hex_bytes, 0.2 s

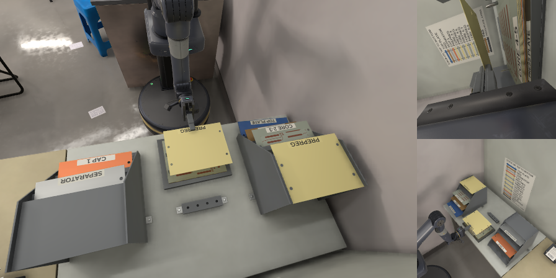R -7 708 401, 24 -1 -97, -1 100 -2, 0. Base. Camera 798, 7 89 45, 100 -8 0

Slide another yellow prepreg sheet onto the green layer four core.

87C8B6853800800800FFD800800800
